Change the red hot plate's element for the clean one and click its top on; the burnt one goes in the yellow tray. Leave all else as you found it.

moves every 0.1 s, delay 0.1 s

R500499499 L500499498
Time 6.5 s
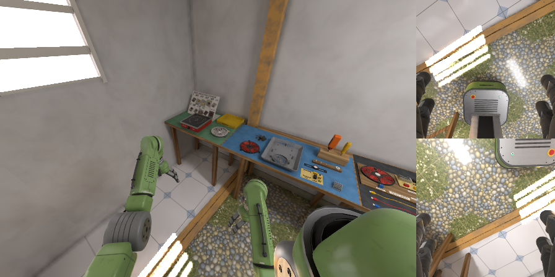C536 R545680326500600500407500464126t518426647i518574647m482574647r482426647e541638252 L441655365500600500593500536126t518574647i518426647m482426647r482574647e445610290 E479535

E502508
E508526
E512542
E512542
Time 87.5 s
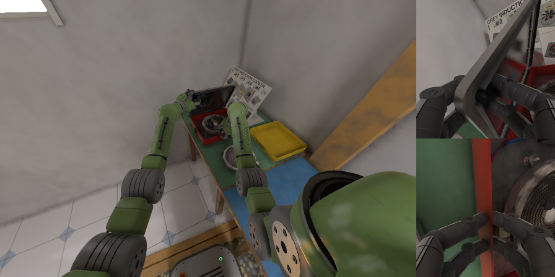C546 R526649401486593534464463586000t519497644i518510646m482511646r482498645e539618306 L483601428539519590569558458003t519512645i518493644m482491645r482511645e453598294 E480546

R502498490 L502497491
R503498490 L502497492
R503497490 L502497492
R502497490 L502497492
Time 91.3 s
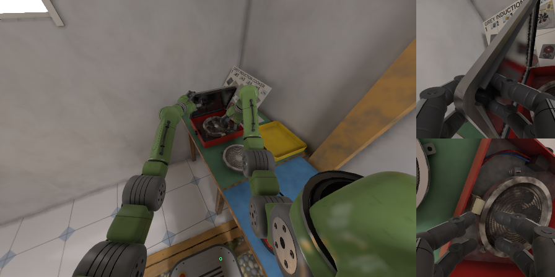C546 R530634406472594522426465557021t519482647i518519647m482519646r482482646e544604318 L484601424539519590569558458003t519512645i518493644m482491644r482511645e454602291 E480546

R503491509500483500500
R501494505500489499500
R500496502501495499500
hold
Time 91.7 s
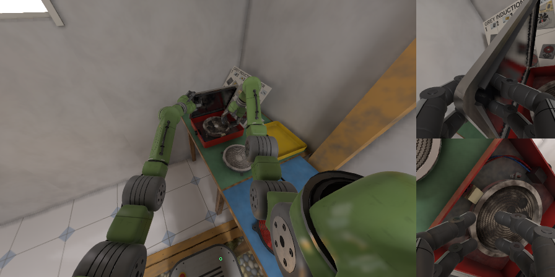C546 R531632410468594514415465539021t519481647i518519647m482519646r482482646e546595326 L484601424539519590569558458003t519512645i518493644m482491644r482511645e454602291 E480546

R500498498500500500500
hold
hold
R502507504
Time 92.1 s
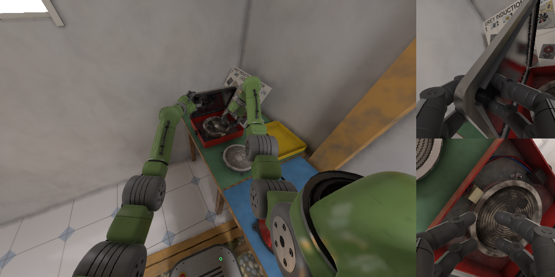C546 R531632410468594514414465538021t519481647i518519647m482519646r482482646e546594327 L484601424539519590569558458003t519512645i518493644m482491644r482511645e454602291 E480546

R504517509
R507527514
R508531516501500500500
R506529511
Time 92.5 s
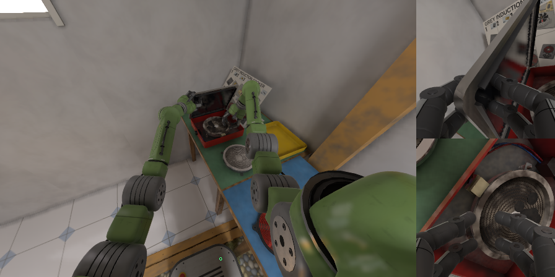C546 R533640415468594513414465539021t519482647i518519647m482519646r482482646e547595329 L484601424539519590569558458003t519512645i518493644m482491644r482511645e454602291 E480546

R502524504 Li500519489m500524485
R500516499
R499509498
hold
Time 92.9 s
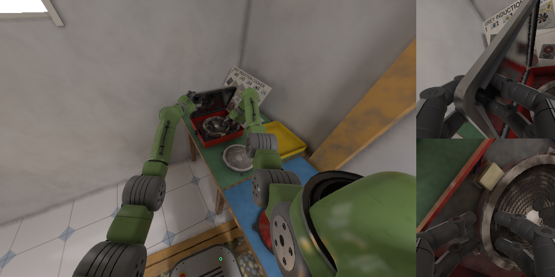C546 R534650417468594514414465538021t519481647i518519647m482519646r482482646e548596331 L484601424539519590569558457003t519512645i518493644m482491644r482511645e454602291 E480546

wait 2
Rt500503500i500497500m500498500r500502500
Rt500505500i500494500m500496500r500504500
Rt500505500m500496500
Rt500505500i500494500m500496500r500504500
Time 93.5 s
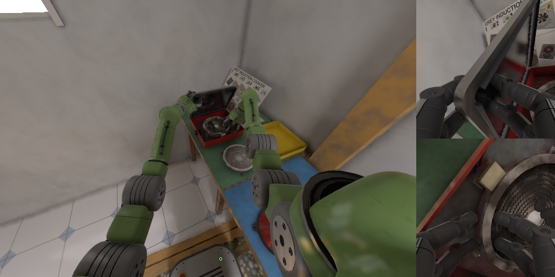C546 R534650417468594514414465538017t519484647i518516647m482518646r482483646e548597331 L484601424539519590569558457003t519512645i518493644m482491644r482511645e454602291 E480546

Rt500505500i500494499m500496500r500504500
Rt500505500i500499499m500496500r500504500
Rt500501500m500495500r500504500
Rt500500499m500501500r500504500
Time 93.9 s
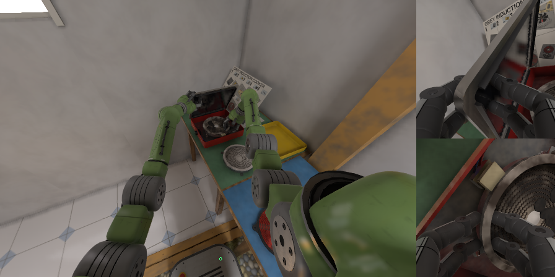C546 R534650418468594514414465538009t519489647i518514647m482514647r482488646e548597331 L484601424539519590569558457003t519512645i518493644m482491644r482511645e454602291 E480546

Rm500500499r500505500
Rt500507497i500492497m500491496r500506497
Rt500516493i500478490m500477490r500519490
Rt500523488i500467481m500466481r500530481
Rt500523487i500465479m500464479r500532479
R499497498m500465479
R499496498 Lt500489496
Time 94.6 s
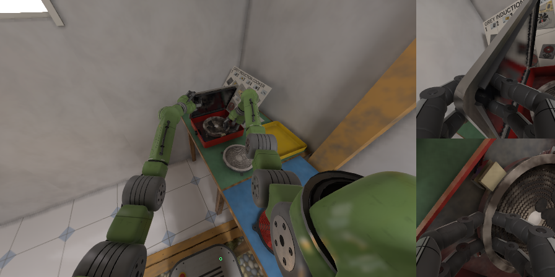C546 R534651417469594514414466538004t519492645i518512646m482513646r482491646e548597331 L484601424539519590569558457003t519512645i518493644m482491644r482511645e454602291 E480546

R499494498r500533479
R499491498
R499489498
R500487498
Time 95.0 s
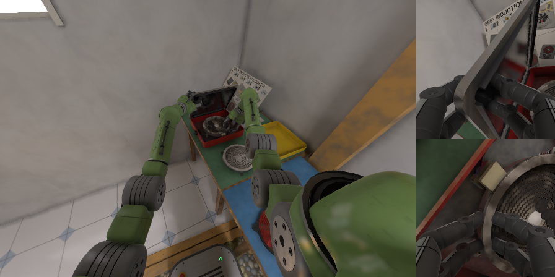C546 R534649417469594514414466538004t519492645i518512646m482512646r482491646e548596331 L484601424539519590569558457003t518512646i518493644m482491644r482511645e454602291 E480546

R500485498
R500483498
R499481498
R499480498
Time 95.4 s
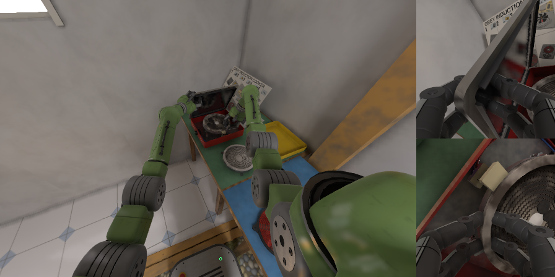C546 R534644417469594514414466538004t519492645i518512646m482512646r482491646e548594331 L484601424539519590569558457003t518512646i518493644m482491644r482511645e454602291 E480546

R499482498
R500486498
R500492497
R500495497r500532480
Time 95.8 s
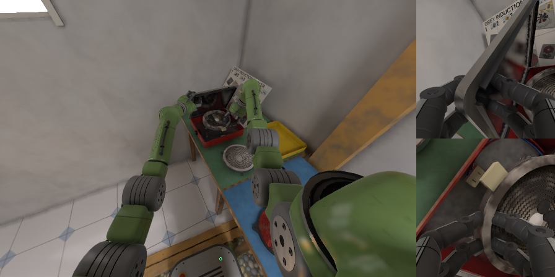C546 R534638417469594514414466538004t519492645i518512646m482512646r482491646e548591332 L484601424539519590569558457003t518512646i518493644m482491644r482511645e454602291 E480546

hold
hold
R502497491e502508496
R507496483501500502500e504516491
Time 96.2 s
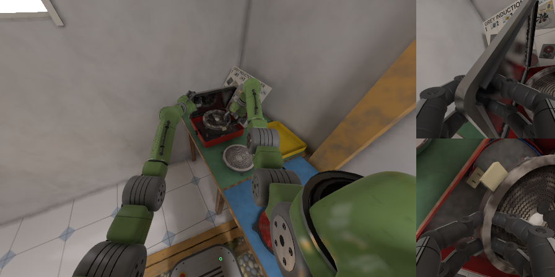C546 R534637417469594514414466538004t519492645i518512646m482512646r482491646e548591332 L484601424539519590569558458003t518512646i518493644m482491644r482511645e454602291 E480546

R517497472501503502500e508525482
R527496465500508501500
R539498463500515501500
R547499466500521501500
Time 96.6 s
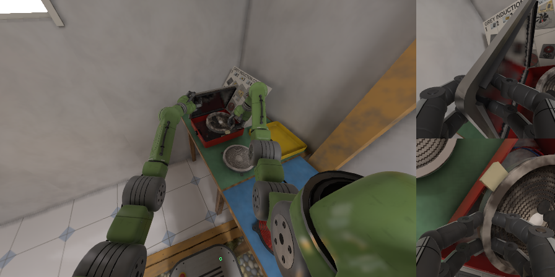C546 R541637407469594516417465543004t519492645i518512646m482511646r482491646e551601323 L484601424539519590569558457003t518512646i518493644m482491644r482511645e454602290 E480546

R551500470500525501500
R551500474500527501500
R550501476500528501500
R548501477500527500500
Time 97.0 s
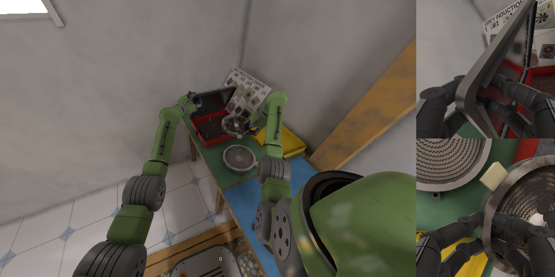C546 R562638396476593526436464568004t519492645i518512646m482511646r482491646e557609310 L484601424539519590569558458003t518512646i518493644m482492644r482511645e454602291 E480546

R546500479500527500500
R545499481500527500500
R545499483500527500500
R543500485500527500500
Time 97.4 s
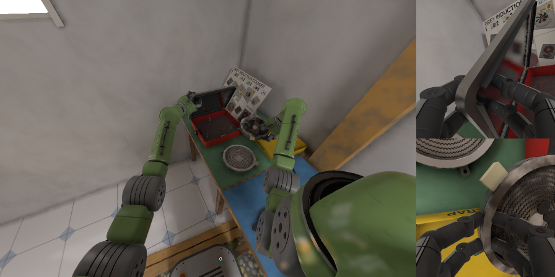C546 R582639387488594533468465588004t519492645i518512646m482511646r482491646e562613302 L484601424539519590569558458003t518512646i518493644m482492644r482511645e454602291 E480546

R539500488501525500500
R533499491501521500500
R523498493501515500500
R514498495501509500500
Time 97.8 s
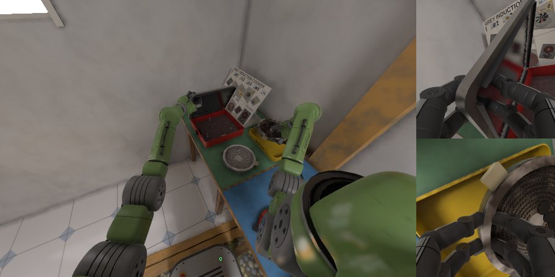C546 R599640383500594534502466594004t519492645i518512646m482511646r482491646e566613299 L484601424539519590569558458003t518512646i518493644m482492644r482511645e454602291 E480546

R506498497501504499500
hold
hold
hold
